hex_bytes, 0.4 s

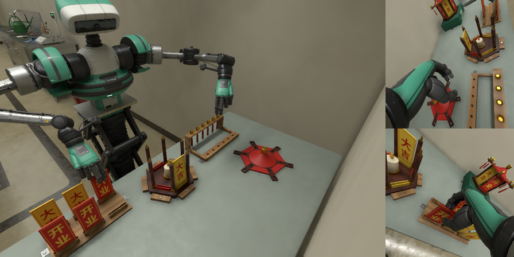R -348 551 523, 7 100 -5, 72 -8 -69, 28, tips 15 25 124, 24 68 125, 7 68 125, -10 40 66, -21 39 60. L 117 447 831, 0 100 0, 13 0 99, 34, tips 15 -22 124, 24 -71 125, 6 -71 126, -10 -40 66, -21 -39 59. Base. Camera 689, 0 55 83, 100 1 0

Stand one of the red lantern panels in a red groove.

800800800800800800DBC8018498008007BD8018007A3801800800800800800800800800800800800800A67800800800800800800800800800800800800800800800800800800
